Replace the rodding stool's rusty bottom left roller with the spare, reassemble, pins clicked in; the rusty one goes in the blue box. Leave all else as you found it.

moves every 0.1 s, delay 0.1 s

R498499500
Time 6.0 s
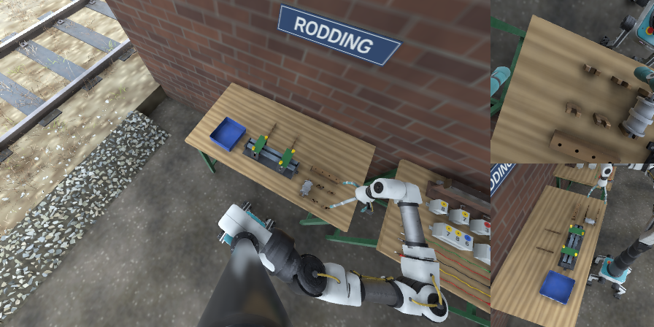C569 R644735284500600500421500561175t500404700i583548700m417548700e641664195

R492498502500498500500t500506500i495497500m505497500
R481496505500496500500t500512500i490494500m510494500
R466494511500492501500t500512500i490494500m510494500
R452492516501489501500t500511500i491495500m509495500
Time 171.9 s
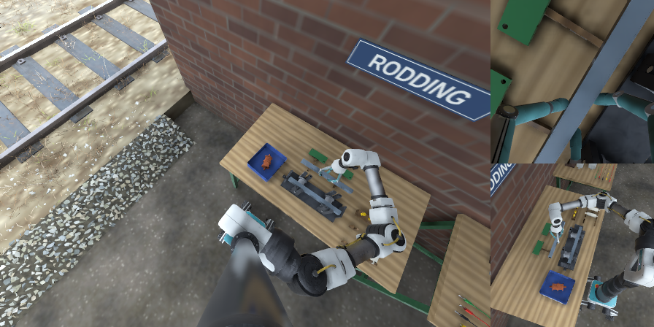C569 R632751325500600500439500421040t500488702i527521700m473521700e638674236

R473441467
R469452461
R465468456
R467496458
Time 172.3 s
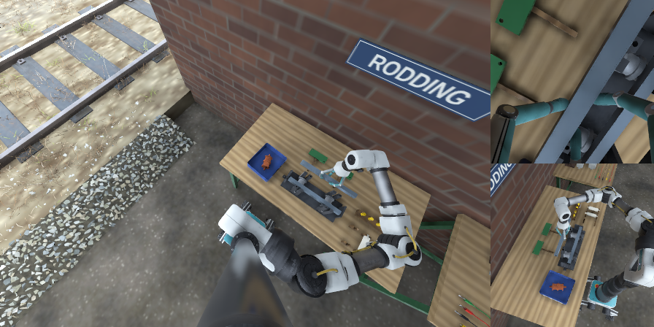C569 R623735314500600501439501421040t500488702i527521700m473521700e641669226

R473521466
R482534478
R489533489
R494521495
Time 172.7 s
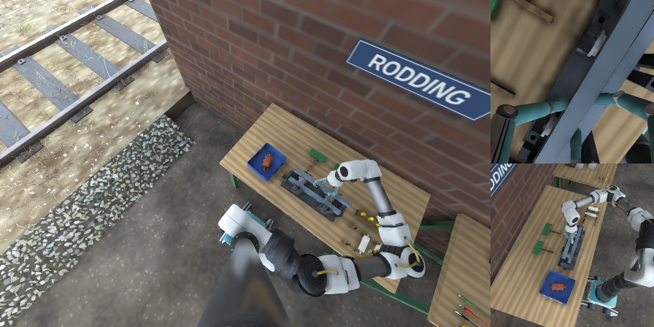C569 R616744305500600500439500421040t500488702i527521700m473521700e641672220

hold
R498501499
hold
hold
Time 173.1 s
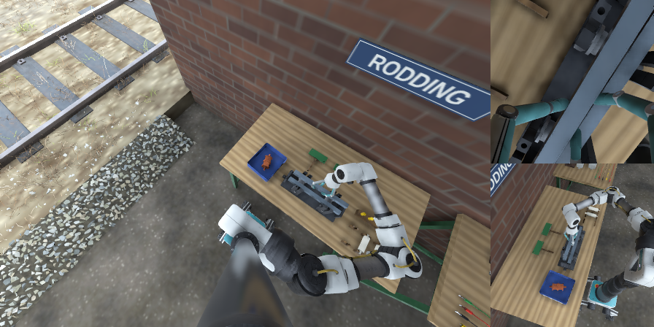C569 R616747304500600500439500421040t500488702i527521700m473521700e641673219

hold
R498508500
R498519500
R498525500
R498523500500501499500e499506498
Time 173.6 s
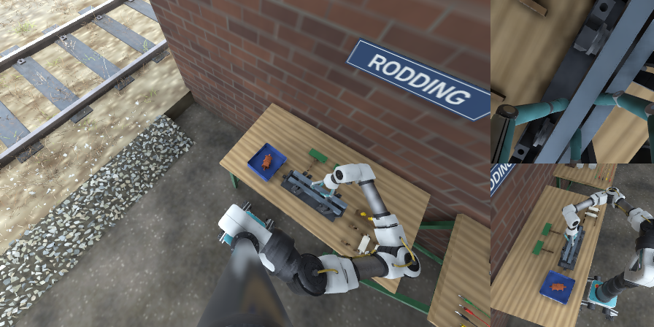C569 R616753304500600500439500421040t500488702i527521700m473521700e640676219

R498517500
R498511500
R499505500500500500500
hold
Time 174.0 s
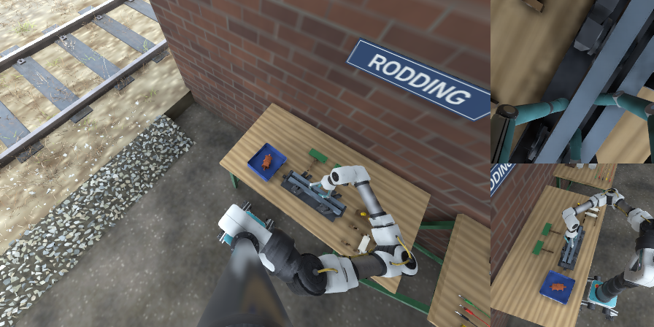C569 R616758304500600500438500421040t500488702i527521700m473521700e640677220

hold
hold
R498499499t500508498i499495500m501495500
Rt500501500i500501500m501500500
Rt500499500i501500500m499500500
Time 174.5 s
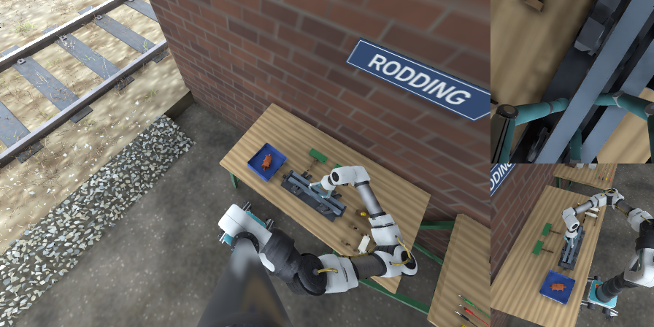C569 R616758304500600500438500421042t500488702i527521700m473522700e640677220

Rt500498500i502500500m498500500
Ri503500500m497501500
Rt500498500i503501500m497501500
Rt500490498i508502499m492502499
Rt500483497i511503499m488502499
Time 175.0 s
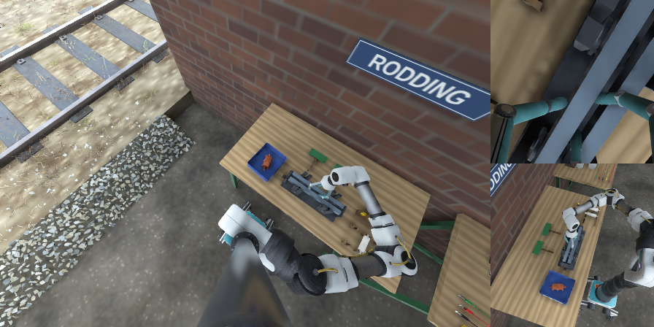C569 R616758304500600500438500421050t500483702i531523700m469523700e640677220

Rt500483498i509501500
Rt500490499i505500500m494500500
R498497499i503500500
R497494497i501500500
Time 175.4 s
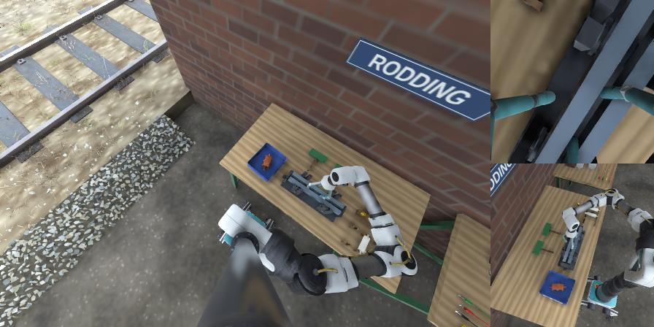C569 R616758304500600500438500421072t500466700i540524700m459524699e640677220

R496485497i499499500
R497473497
R499462497500502500500m501500500
R502455494500506500500i498500500
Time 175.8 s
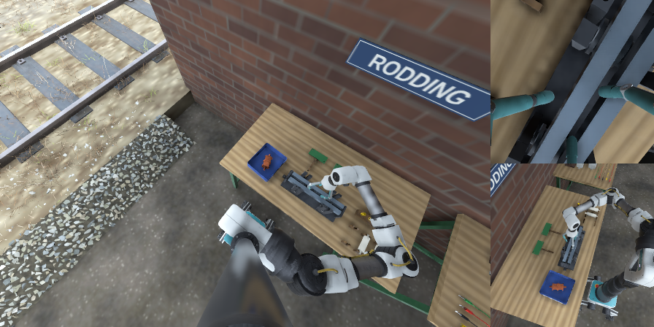C569 R616753304500600500438500421072t500466700i540523700m459523700e641674219

R510459485500512500500t500501500i498499500m502499500
R522471472500518500500i497498500m503498500
R533485458499522500500i496498500m504498500
R540493451499524500500i496498500m504498500
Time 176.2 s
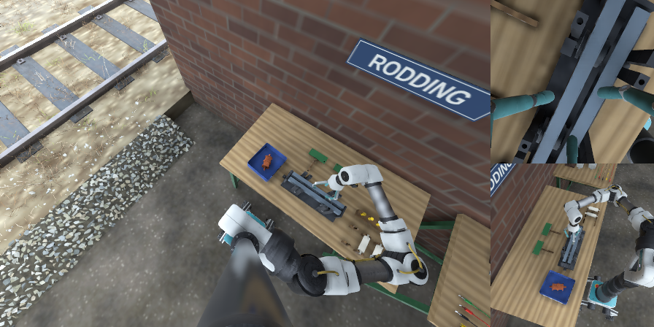C569 R622740296500600500425500434067t500467700i537521700m462522700e642669209

R543498448500525500500i496498500m504498500
R543500447500525500500i496497500m504498500
R542502447500525500500i496497500m505497500
R542503448500524500500i496497500m505497500
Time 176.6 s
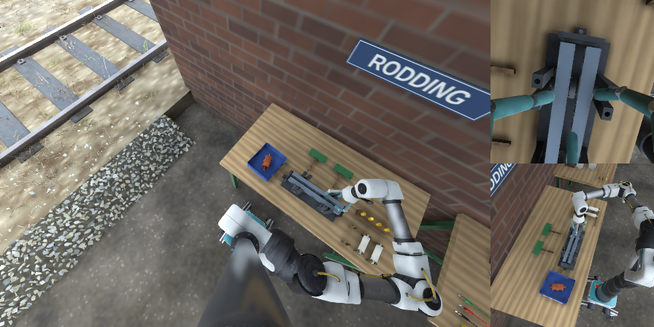C569 R635740281500600500411500454060t500467700i532519700m466520700e640665190

R542507448499524499500m504497500
R542509448499524499500
R542513448499525499500
R542514449500525500500m501500500
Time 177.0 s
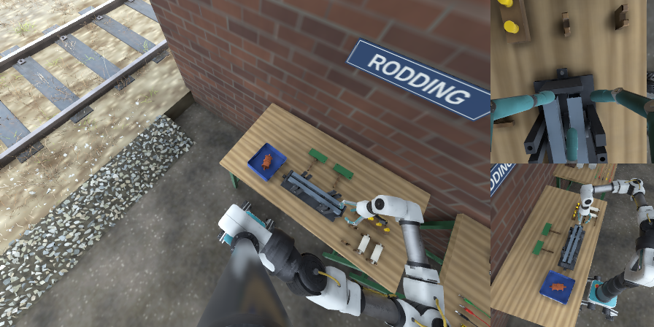C569 R651744262500600500401500484054t500467700i529517700m470517700e635661175

R542516449500525500500
R542516449500525500500
R542517449500525499500
R542517448500524499500
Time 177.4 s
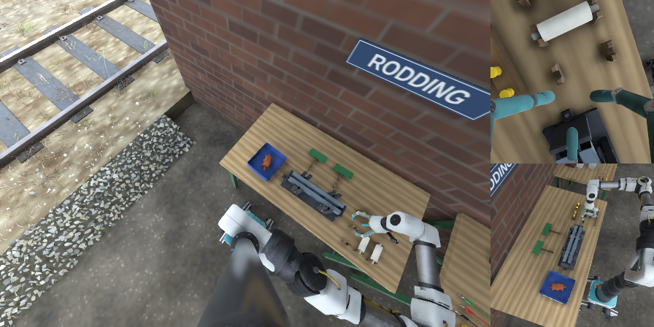C569 R664749247499600500401499510054t500467700i529516700m471517700e630657165

R541516448500524499500
R541516448500525499500
R541516449500525499500
R540516451500524499500
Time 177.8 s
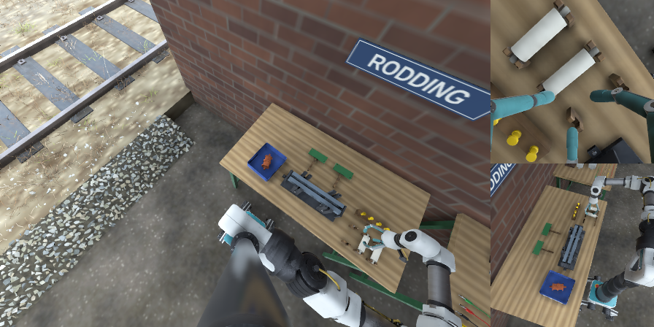C569 R678755230499600500407499538054t500467700i529516700m471517700e627655161

R536515456500521499500
R528513465500517499500
R518509476500512500500
R509504488
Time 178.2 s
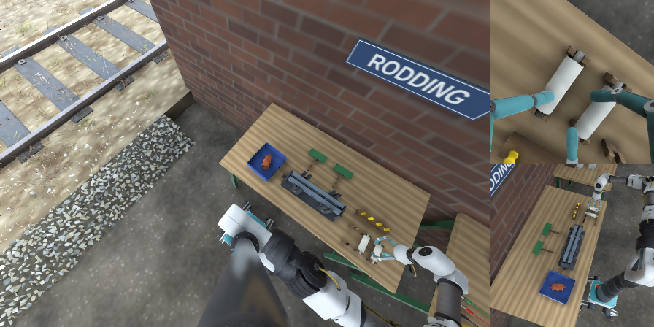C569 R690760216500600500419500558054t500467700i529516700m471517700e627655160

hold
hold
hold
hold
hold
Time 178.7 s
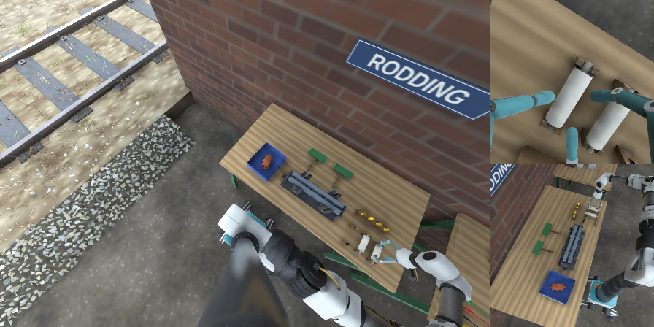C569 R691761214499600500421499561054t500467700i529516700m471517700e627655161

R498506500
R498515500
R498524501
R498527501
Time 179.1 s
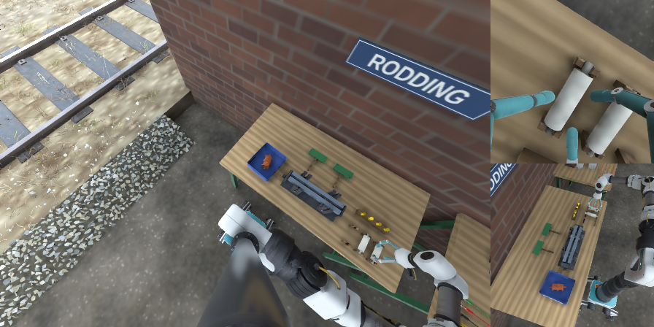C569 R691766214499600500421499561054t500467700i529516700m471517700e627656162

R499523499
R500516497
R501507498
hold
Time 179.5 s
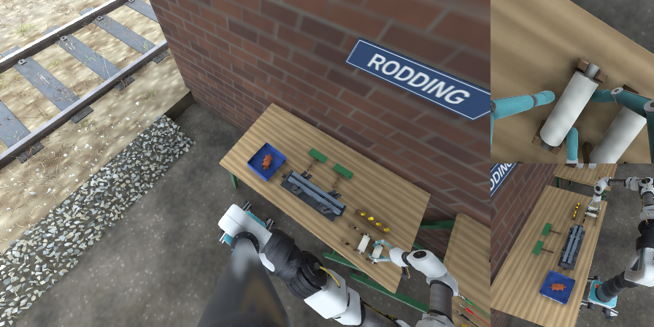C569 R692772214499600500421499561054t500467700i529517700m471517700e628659164

hold
hold
Rt500505500i496498500m504498500
hold
hold
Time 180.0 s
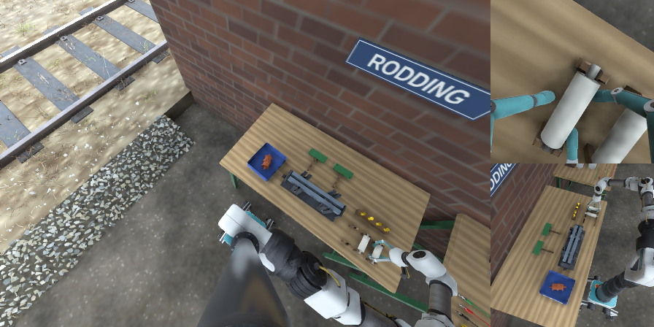C569 R692773214499600500421499561047t500471700i527515700m474516700e628659164

Rt500505500
hold
Rt500505500
Rt500505500
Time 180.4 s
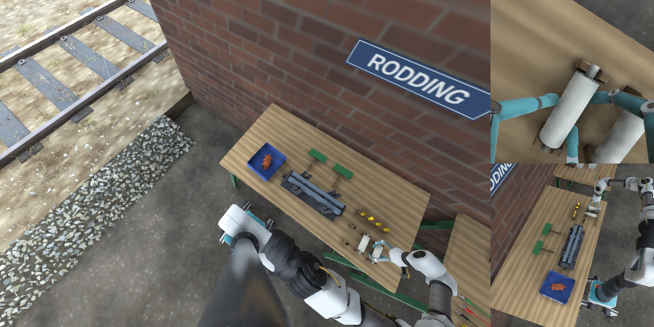C569 R692773214500600500421499561043t500476700i526515700m475515700e628659164

Rt500505500i499499499
Rt500505500m501498500
Rt500507499i498497499m501497499
Rt500508498i498496499m501495499
Rt500508498i498495499
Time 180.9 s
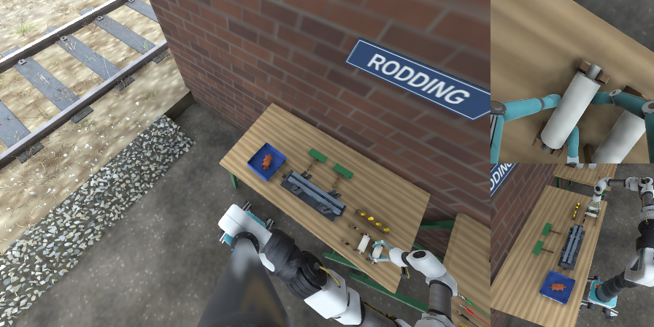C569 R692773214500600500421499561041t500478701i525516699m475516700e628659164

Rt500508498i498494499m501494499
Rt500508498i498493500m501494499
R498498500
hold
R497498500
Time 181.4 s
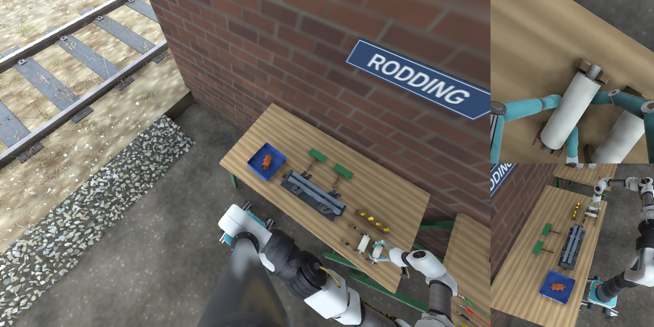C569 R692773214499600500421499561041t500478701i525515700m475515699e628659164

hold
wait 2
R498489500
R498480501
R498471502
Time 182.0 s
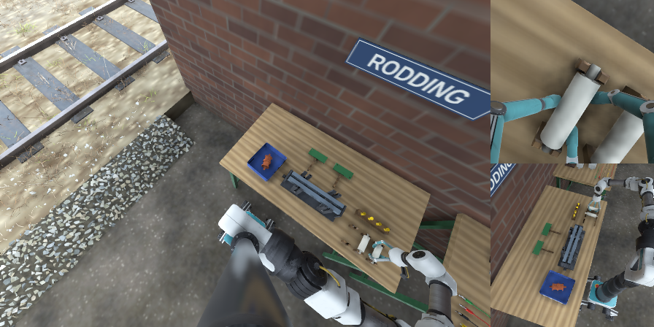C569 R691771214499600500421499561041t500478701i525514700m475515699e628658163

R495467505
R484467516
R472470531
R462474543
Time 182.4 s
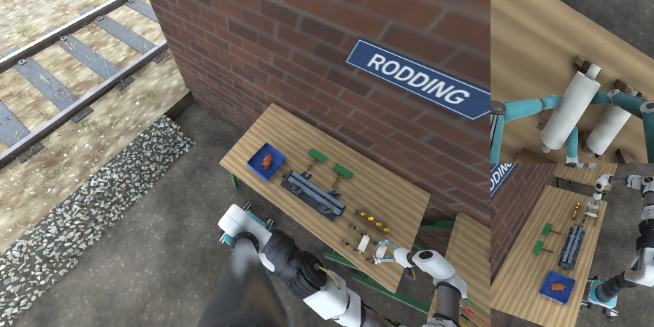C569 R689762217500600500421499561041t500478701i525514700m475515699e626655161

R457477549
R455479551
R455480551
R454480551
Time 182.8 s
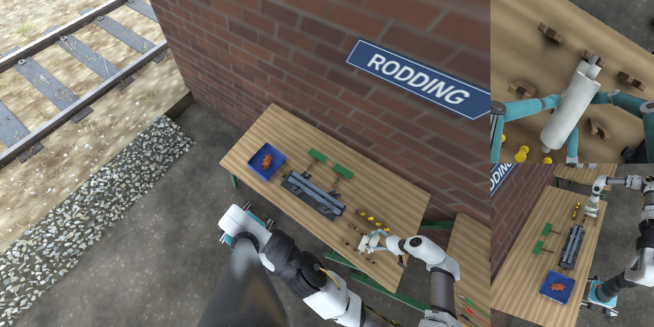C569 R676755233500600500421500561041t500478701i525514700m475515699e628655162

R454480552
R454480552e513509521
R455480552e514508526
R455479552
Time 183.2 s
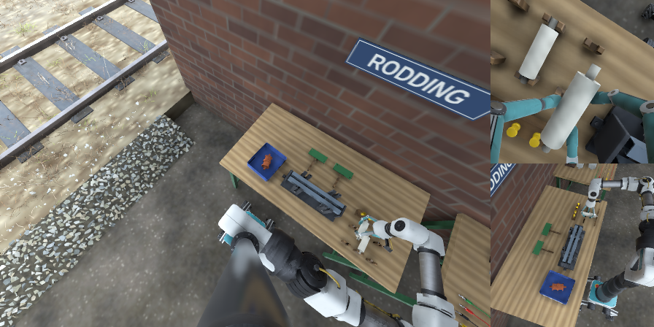C569 R659748252500600500421500561041t500478701i525514700m475515699e631659169

R455480551
R454481551
R454482551
R455486551
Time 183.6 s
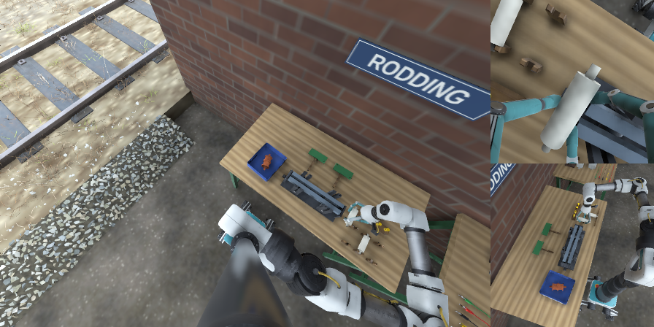C569 R647743267500600500421500561041t500478701i525514700m475515699e637662181

R457492548
R463497541
R471499531
R482500518
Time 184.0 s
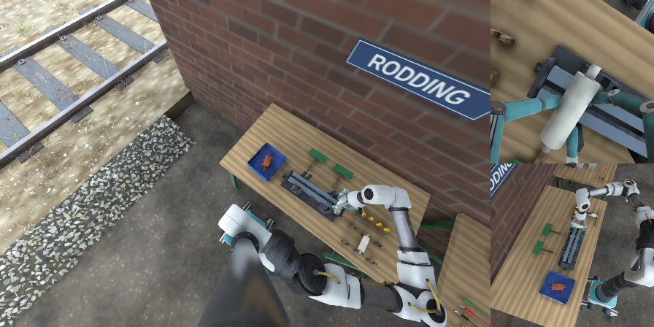C569 R633740282500600500421500561041t500478701i525514700m475515699e640667195

hold
R496499502
hold
hold
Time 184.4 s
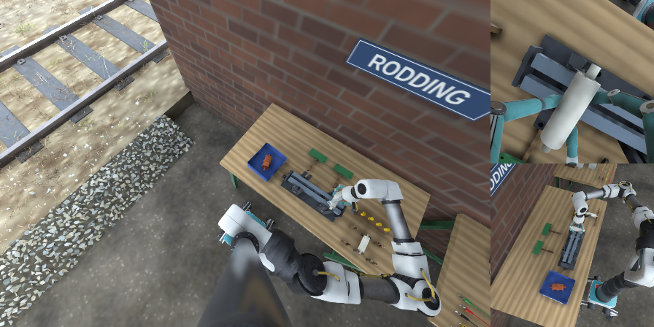C569 R631741285499600500421499561041t500478701i525514700m475515699e641668197

hold
hold
R499499500
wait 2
R499505499
R500511499e499501498
R500514499e500499497
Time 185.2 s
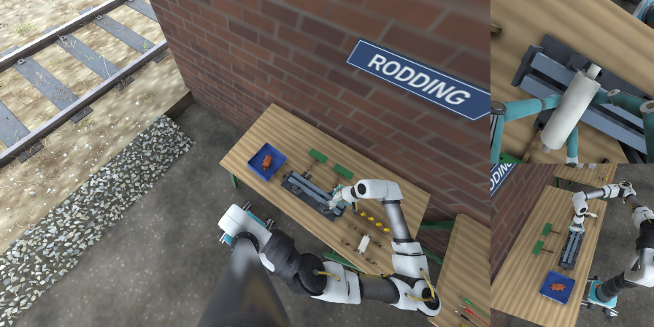C569 R631743285499600500421499561041t500478701i525514700m475515699e641668197

R500512499e499502498
R499511499e499502498
R498510499
R498511500
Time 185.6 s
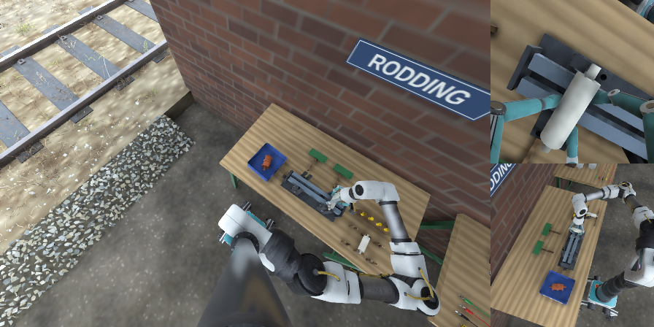C569 R631748285499600500421499561041t500478701i525514700m475515699e641669197

R499510500
R499510500
R498509500
R498508500
